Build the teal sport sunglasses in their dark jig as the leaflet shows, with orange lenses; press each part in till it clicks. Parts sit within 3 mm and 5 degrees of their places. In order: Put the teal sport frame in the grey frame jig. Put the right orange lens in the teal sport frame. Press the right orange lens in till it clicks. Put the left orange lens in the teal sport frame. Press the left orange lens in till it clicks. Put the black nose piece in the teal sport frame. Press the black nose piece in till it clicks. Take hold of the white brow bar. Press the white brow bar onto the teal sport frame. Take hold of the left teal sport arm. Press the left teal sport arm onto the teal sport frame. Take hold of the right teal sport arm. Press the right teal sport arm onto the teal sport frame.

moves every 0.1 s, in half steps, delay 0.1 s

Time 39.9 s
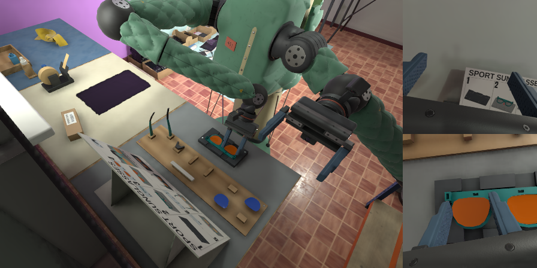C549 R536673382469584455417500556050e441577434 L543580310429509430429500571110e681651353

hold
hold
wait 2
R502496502498498500469
R505496505498498500463
hold
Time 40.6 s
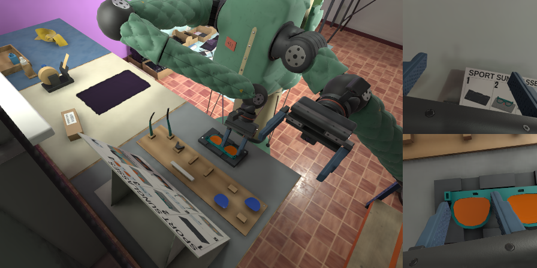C549 R536672382469583454417500556046e441577434 L543580310429509430429500571110e681651353

hold
hold
hold
R500502502
R500508502
R500512502
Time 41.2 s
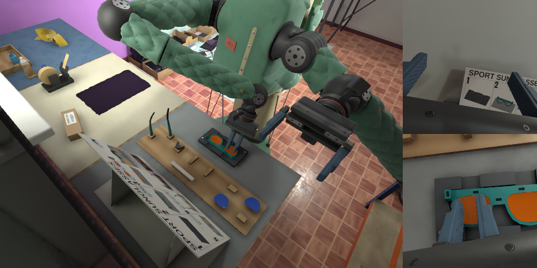C549 R536673382469583454417500556018e441577434 L543580310429509430429500571110e681651353

R500518502
R500522502
R500524502502500498500
R500526502
hold
hold
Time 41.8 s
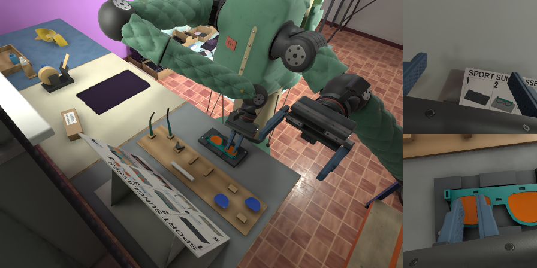C549 R536673382469582453417500556018e441578434 L543580310429509430429501571110e681651353

R500514502
R499498504504500499530
R495474503
R487450504
R462452508500502498500
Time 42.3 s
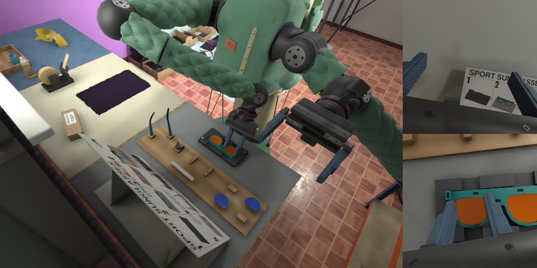C549 R535669382469583455417499556048e440575436 L543580309429509430429500571110e681651352

R438468510500504498500
R411486510500506498500
R395490510502506498500
R389492513502506500500
R389492513500506500500
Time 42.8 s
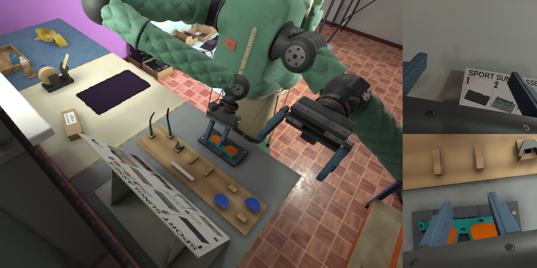C549 R516665384468584457419500559048e426572448 L543580310429509430429500571110e681651353

R395494512500506500500
R401494511502506498500
R423500510
R446510508500504500500e474506534
R473514506
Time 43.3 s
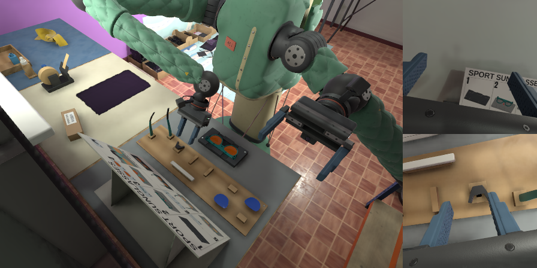C549 R491664387467585459422500562048e410571469 L543580310429509430429501571110e681652353

R491512503
R500510502
hold
hold
hold
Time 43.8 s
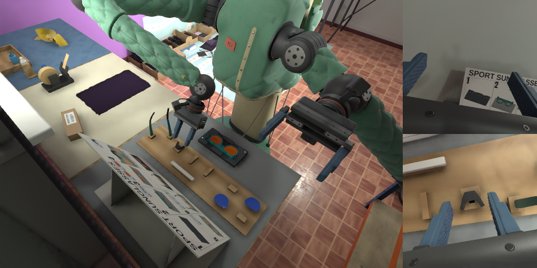C549 R489667387466585459423500563048e408572470 L543580310429509430429500571110e681652353

R502498502
hold
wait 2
R500508502500502500500
R500518502500504500500
R500522502500504500500
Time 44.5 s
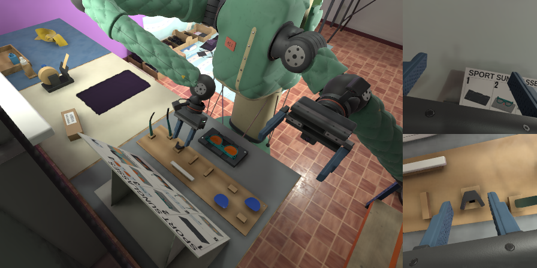C549 R489668387466585459423500564048e408573470 L543580310429509430429500571110e681652353

R500516502500504500500
R500508502
R500502502500502500500
hold
hold
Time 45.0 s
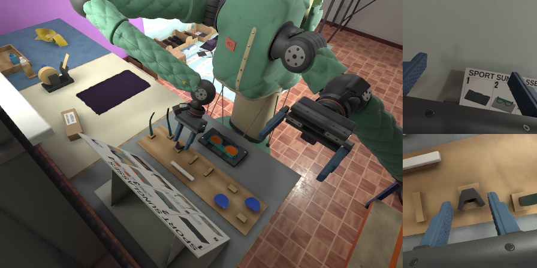C549 R489672387465585460425500566048e409576468 L543580310429509430429500571110e681652353

R500498502500500500484
hold
hold
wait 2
R499498504498500500494
hold
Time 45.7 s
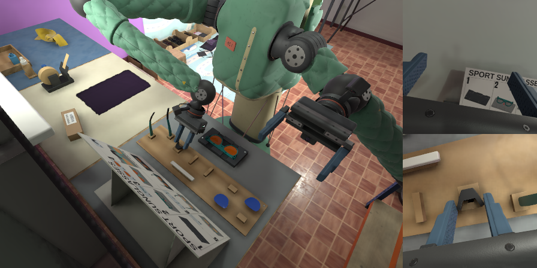C549 R489672387465585460425500566036e409576468 L543580310429509430429500571110e681652353

hold
hold
R500484502
R504472503
R518464503
R538468506
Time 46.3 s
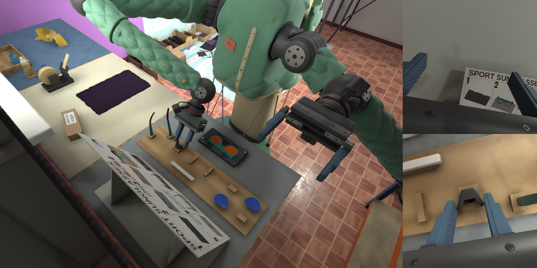C549 R489670387465585460425500566036e408574469 L543580310429509430429500571110e681652353

R567478509
R592490510
R608498511
R610498511500502500500
R609498513
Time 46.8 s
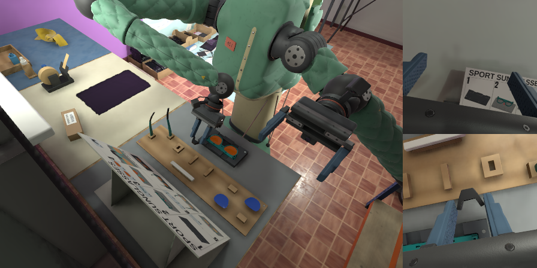C549 R507666388465585460425500566036e419573456 L543580310430509430429500571110e681652353

R601498514e579508423
R577504510500500500500
R554512506
R528518504
R510516504
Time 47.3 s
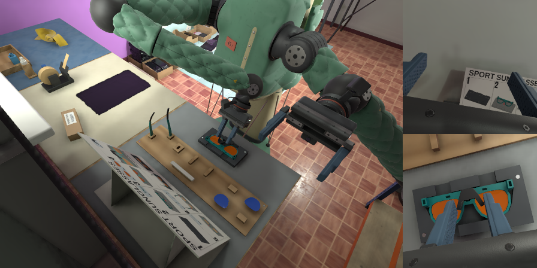C549 R530667391465585461426500567036e435574439 L543580310429509430429500571110e681651353

R502510502
R500504502
hold
hold
hold
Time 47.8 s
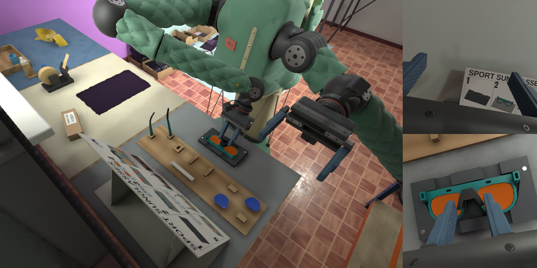C549 R531670391465585461426500567036e437576437 L543580310429509430429500571110e681651353

R501502504
R501506504500498500500
hold
R500502502
R500502502
R500504502
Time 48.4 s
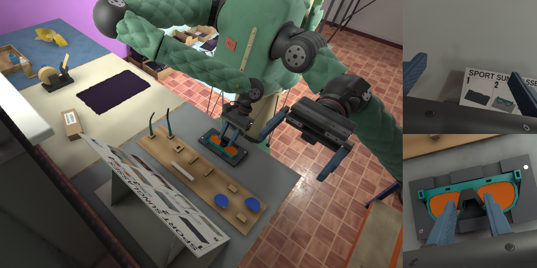C549 R531672391465585460425500566036e437577437 L543580310429509430429500571110e681651353

hold
hold
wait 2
R499498504500500500510
R499498504500500500506
hold
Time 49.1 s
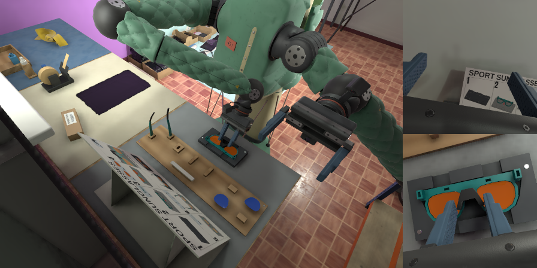C549 R531672391465585460425500566036e437577437 L543580310429509430429500571110e681651353

hold
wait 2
R500490500500502500500
R496484497
R491482493
R486484488498500500466
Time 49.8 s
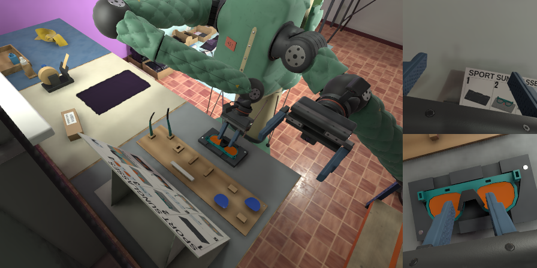C549 R531671390465585461426500567042e436576438 L543580310429509430429500571110e681651353

R486490484
R488494486500500500500
R493498493
hold
R500498502
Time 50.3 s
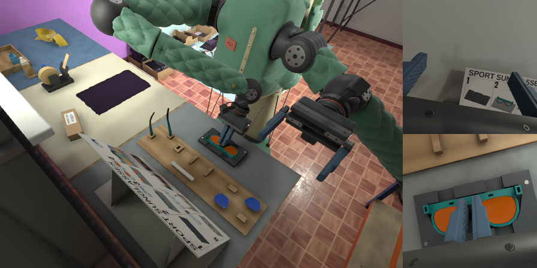C549 R528669387465585461426500567007e435576439 L543580310429509430429500571110e681651353

R500496502500500500493
hold
hold
hold
R500498502
R500504502
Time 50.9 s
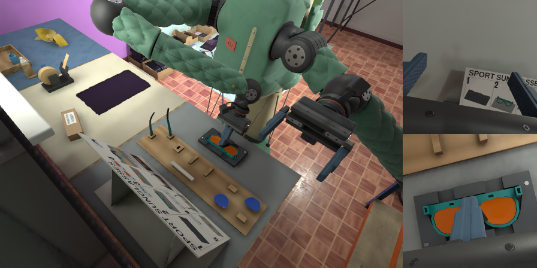C549 R528669387465585461426500567000e435576439 L543580310429509430429500571110e681651353

R500508502
R502512502
R502514502
R500520502
R500522502
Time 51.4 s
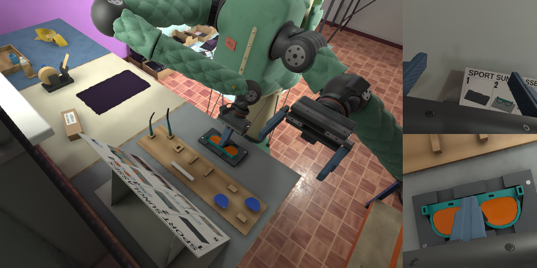C549 R528671387464585460426500567000e435577439 L543580310429509430429501571110e681651353

hold
hold
R500510502
R499496504
R499484504501504496500
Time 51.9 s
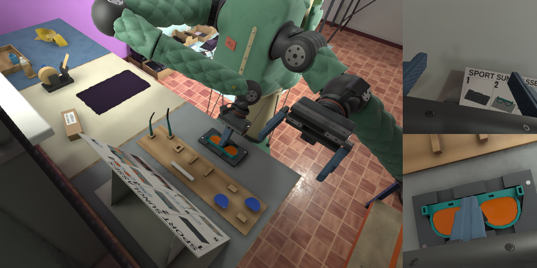C549 R528671387464584460426500567000e435576439 L543580310429509430429500571110e681652353

R499472504501508496528
R497468504501516494500
R490472500500524490500
R477482490500530486500
R466490483500534486500
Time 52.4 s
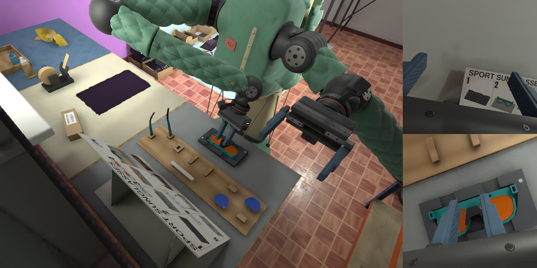C549 R526665387464587465435504576028e433576441 L543580310429509430429500571110e681651353

R460498482502536486500
R460498482500538486500
R462498482500536486500
R461498480500536486500
R461498480500536486500
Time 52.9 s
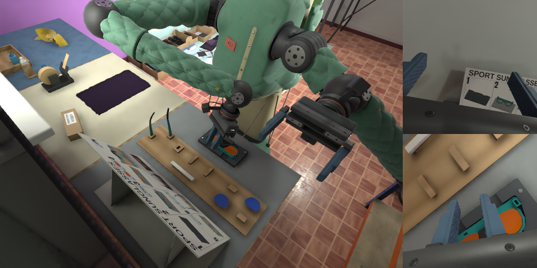C549 R515665380467592479467510594028e424583447 L543580310429509430429500571110e681651353

R461498480500536486500e477526517
R461498480500536486500e479522517
R463498480500534486500
R463498480500536486500
R463496480500536486500
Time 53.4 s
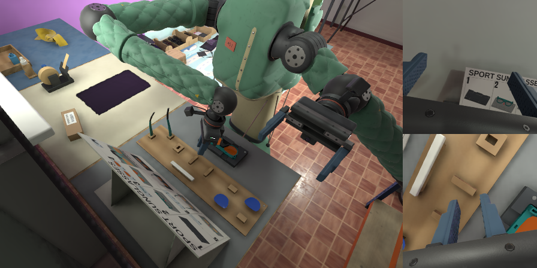C549 R506665375474596488496511599028e419588451 L543580310429509430429500571110e681651353

R463496480500536486500
R463496480500534486500
R463498478500536486500
R461498478500536486500
R461496478500536486500
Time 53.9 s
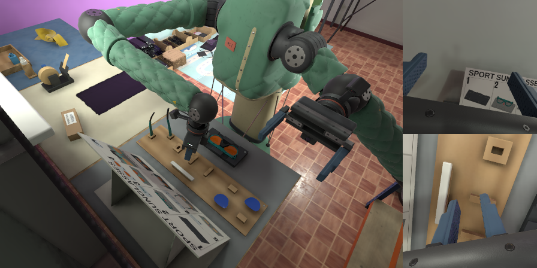C549 R497665369484599496530509595028e414594456 L543580310429509430429500571110e681651353

R465498480500536484500e488522512
R467502481500536486500e488524512
R470504483500534486500
R481510489500528488500
R493514495499522492500
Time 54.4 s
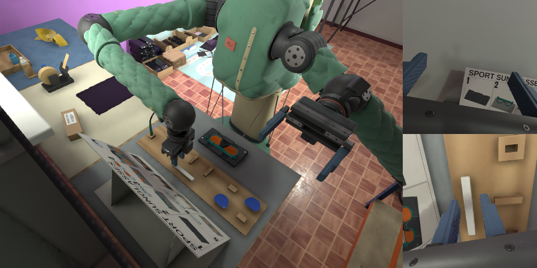C549 R488666364496600500558502581028e410600460 L543580310429509430429500571110e681652353

R498512500499516496500
R500508502501510496500
hold
R502500502
hold
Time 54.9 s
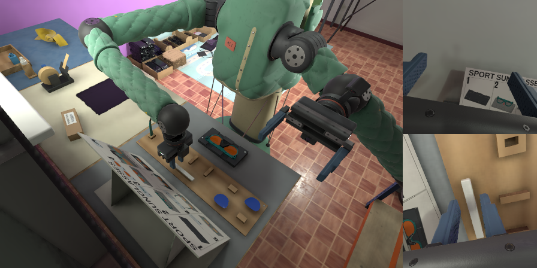C549 R488669363500600500566500575028e409604461 L543580310429509430429500571110e681652353

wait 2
R500508502
R500518502
R500522502
R500516502
R502508502
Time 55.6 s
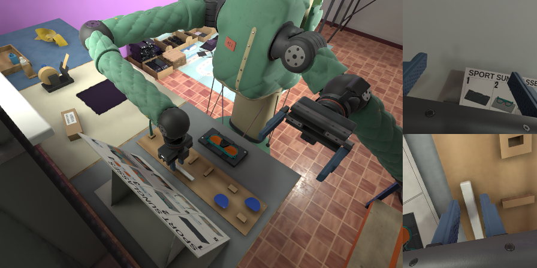C549 R488673363500600501566500575028e409606461 L543580310429509430429500571110e681652353

R502502502
hold
R500498502498502500472
hold
R499498504500500500500
hold
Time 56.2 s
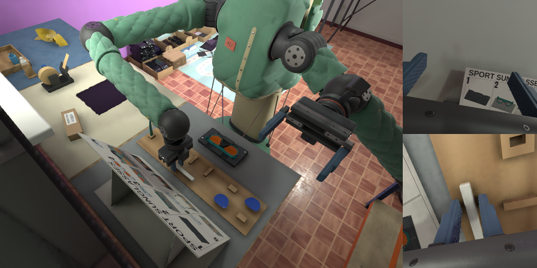C549 R488674363500600500567500574012e409607461 L543580310429509430429500571110e681652353

hold
hold
R500484502
R503472505
R514464512e503482496
R529468525e507482491
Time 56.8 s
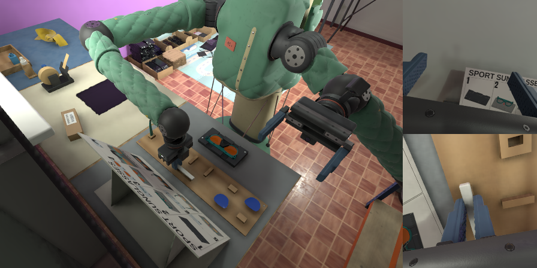C549 R488671363500600500567500575011e409606461 L543580310429509430429500571110e681652353

R552478543e505490493
R574492560e508502489
R583494568e510502485
R588498572e518506476
R587496568e520504475
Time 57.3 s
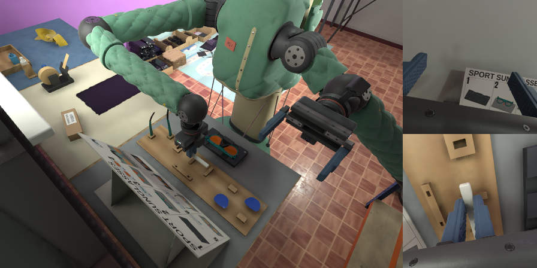C549 R502667374500600500567500575011e410602460 L543580310429509430429500571110e681652353

R583498566
R570506557
R550502540
R527512524
R510514512
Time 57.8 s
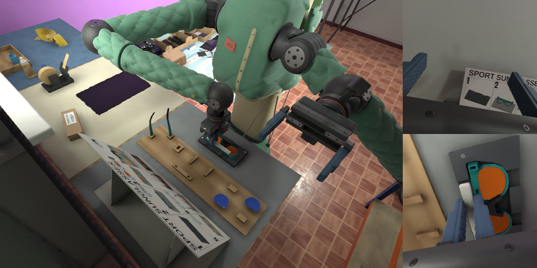C549 R521668389500600500567500575011e414603455 L543580310429509430429500571110e681651352

R501510504
R500504502
hold
hold
R500504502500502500500
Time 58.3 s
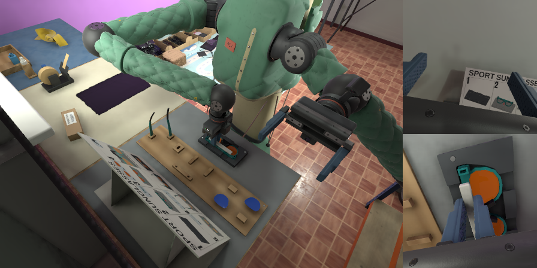C549 R522671390500600500567500575011e414605454 L543580310429509430429500571110e681651352

R500510500
R500510500
R502504502
R502502502498500500500
R500502502
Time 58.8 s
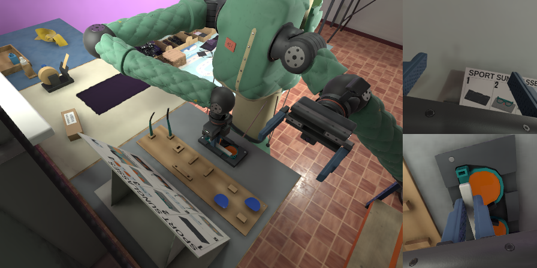C549 R522673390500600501567500574011e414606454 L543580310429509430429500571110e681651352

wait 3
R502502502
R502506502
R500512502
R500516502
R500520502
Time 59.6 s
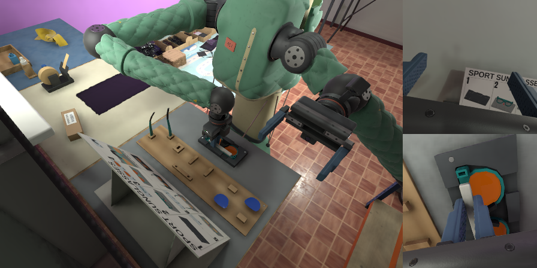C549 R522674390501600499567500574011e414607454 L543580310429509430429501571110e681651352

R500522502
hold
R500520502
R502512502
R502504502
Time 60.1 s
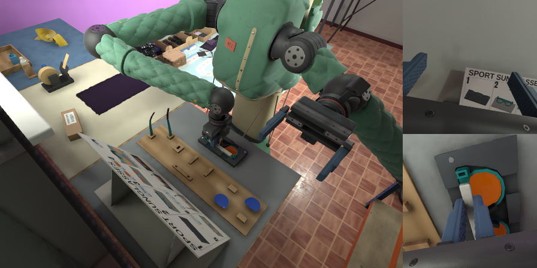C549 R522674390500600500567500574011e414607454 L543580310429509430429500571110e681652352

R502498502
R502492502
hold
hold
hold
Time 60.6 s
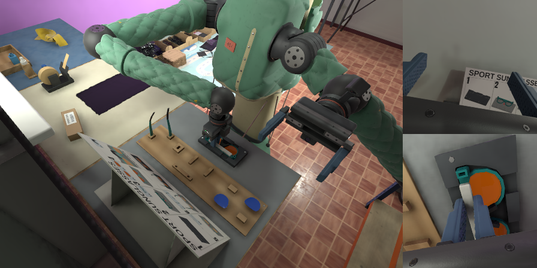C549 R522673390500600500567500574011e414606454 L543580310429509430429500571110e681651352

hold
R500500502
R500502502500500500511
R502502502
R502500502
hold
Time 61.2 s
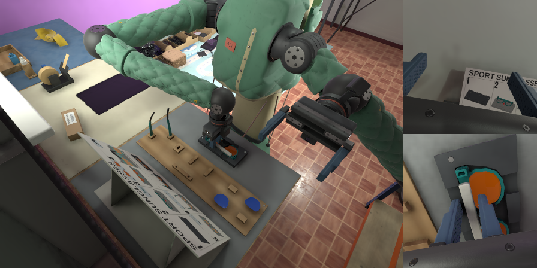C549 R522674390500600500567500574022e414607454 L543580310429509430429500571110e681651352

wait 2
R497490504
R497482506
R497478504500498502500
R497478504499492504500
R498474502499484506500
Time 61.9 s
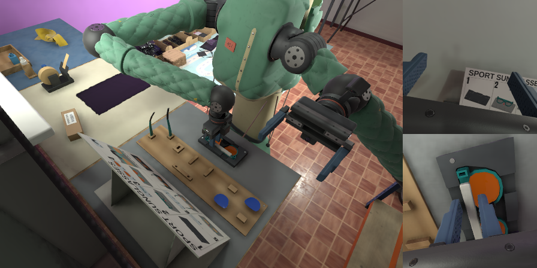C549 R522671390499600500566500575022e414604454 L543580310429509430429500571110e681651352

R498470502498476510500
R495472503498470514500
R489474506498466516500e509462491
R477482515498464516500e502466502
R469488519498464516500e496470510
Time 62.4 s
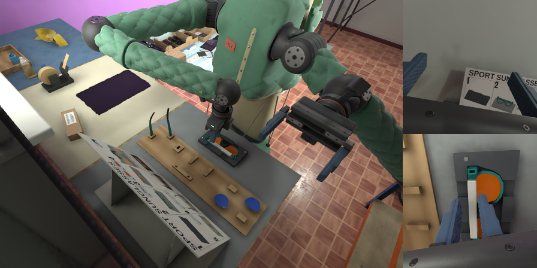C549 R520666391490600498549507587022e416597453 L543580310429509430429500571110e681651352

R466494523500464516500e494472513
R466492521500464516500e492472515
R468492521498464516500
R468492521498464516500
R466492521500464516500
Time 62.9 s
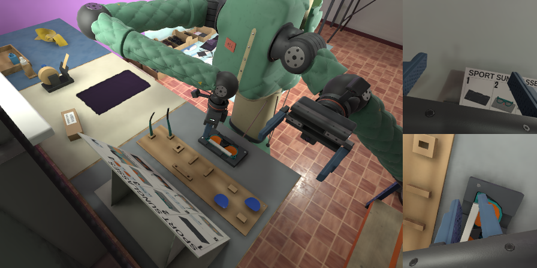C549 R511664396477597490514513598022e413587458 L543580310429509430429500571110e681651352

R466492521500464516500
R468492521498466516500
R468492523498464516500
R468492521498464516500
R469490519498464516500
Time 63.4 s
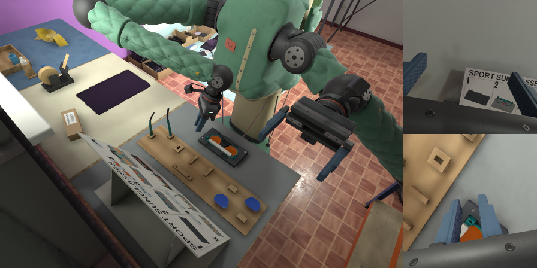C549 R504662400469593481483514598022e410582464 L543580310429509430429500571110e681651352

R471492520500466516500
R469492519500464516500
R469492519498464516500e484472536
R468492521498464516500
R468492521498464516500
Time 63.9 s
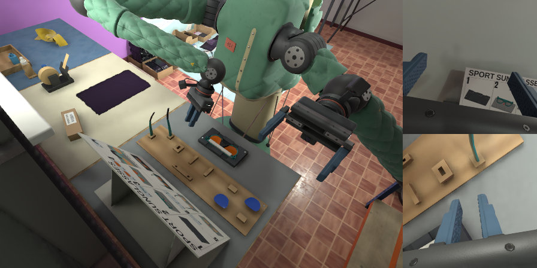C549 R495661405464587467448510585022e405573475 L543580310429509430429500571110e681651352

R471494520498466516500
R472494514498470514500
R471498506498474512500
R467508491499482508500
R465516478499490504500
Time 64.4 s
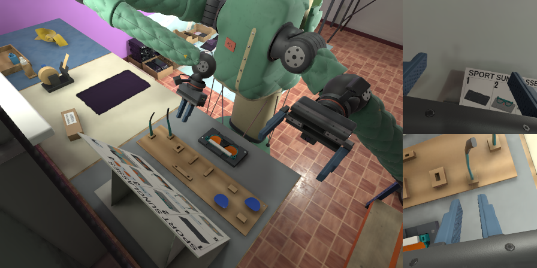C549 R487660408464582456426504568022e401570484 L543580310429509430429500571110e681652352

R471516475500496502500
R484510485
R493502493
R496498497
hold
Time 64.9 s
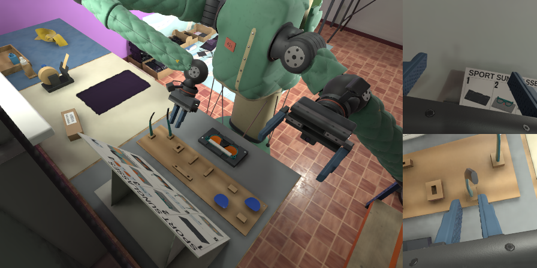C549 R482664403464582455424503565022e400572486 L543580310429509430429500571110e681652352

hold
hold
R496504497
R489510490
R484516483500502500500
R482516483
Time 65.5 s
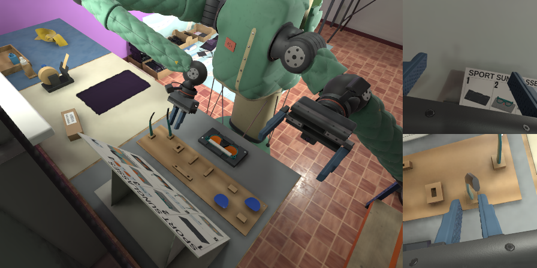C549 R481665402464582455424503565022e399573486 L543580310429509430429500571110e681652352

R488512488
R491506493
R494502497
R498500500
hold
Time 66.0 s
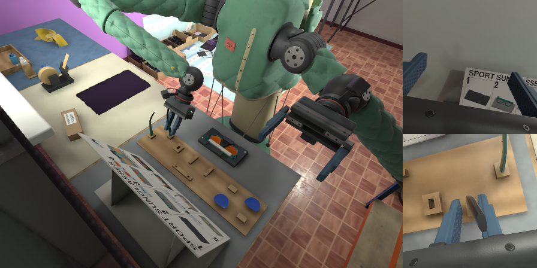C549 R477668399464582456425503566022e399576486 L543580310429509430429500571110e681652352

R500498502500500500477
R500498502
hold
hold
hold
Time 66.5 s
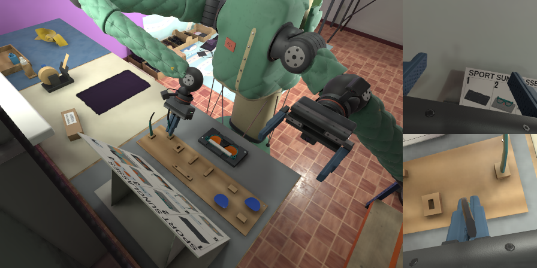C549 R477668398464582456425503566003e399576486 L543580310429509430429500571110e681652352

hold
R500484502
R502470502
R514456498
R530452490
R558464477e538478441
R582484468e552488411
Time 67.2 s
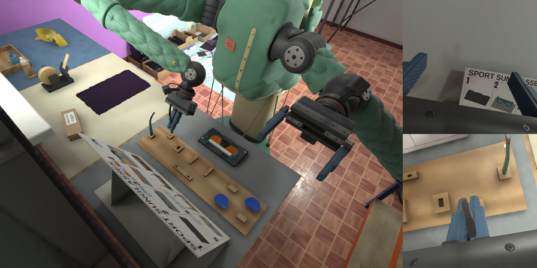C549 R481660397464582456425503566003e403570481 L543580310430509430429500571110e681652352

R599496461
R602498459498500500500
R601498461
R605496462498500498500
R605496462
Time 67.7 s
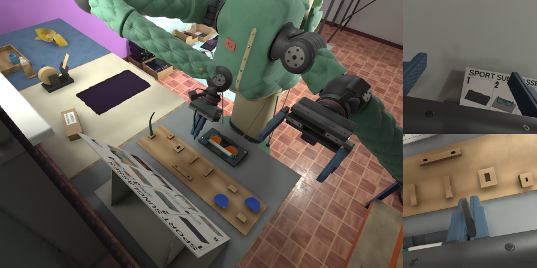C549 R507659386464582455425503566003e421570455 L543580310430509430429500571110e681651352

R603496461
R601496461498500500500
R595498464
R577502472
R558506481
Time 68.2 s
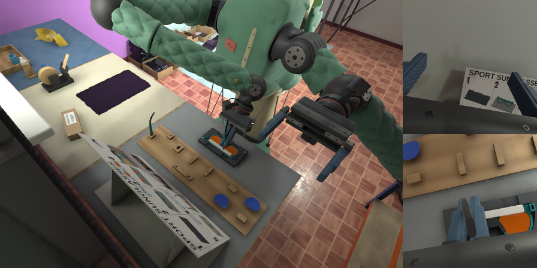C549 R530659377464582455425503567003e437572439 L543580310430509430429500571110e681651352

R530510490
R510512498
R502508500
R500504502
hold
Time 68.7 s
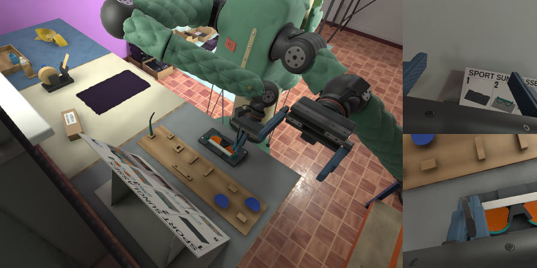C549 R538662374464582455425504566003e444575433 L543580310429509430429501571110e681651352

R500498502
hold
hold
R500500502
R502504502
R502506502
